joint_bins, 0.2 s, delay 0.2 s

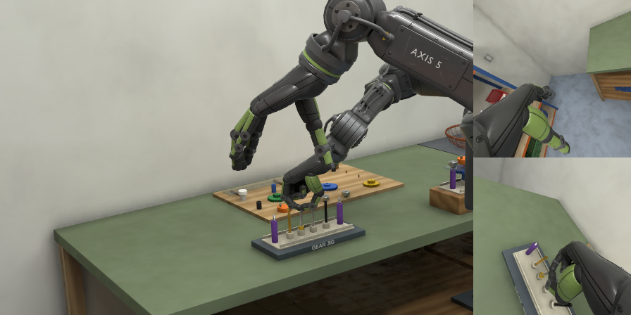R joints 84 42 -101 121 38 -79 94, 469 -133 925, 4 0 -100, 99 -10 4, 0, tips 18 38 105, 20 49 107, 6 45 64, -10 43 58, -22 41 52. L joints 60 112 -28 110 108 -81 9, 312 475 1224, 0 0 -100, -100 0 0, 96, tips 15 12 123, 21 -106 124, 4 -106 125, -13 -107 122, -28 -104 102. Torso joints 450. Base. Camera 6 1472 1517, 34 -90 -26, -94 -34 -6

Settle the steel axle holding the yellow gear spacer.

128 128 128 128 128 128 128 29 128 122 129 127 136 128 128 128 132 128 127 129 128 127 130 128 128 128 128 128 128 128 255 128 128 128 128 128 128 128 128 128 128 128 128 128 128 128 128 128 128 128
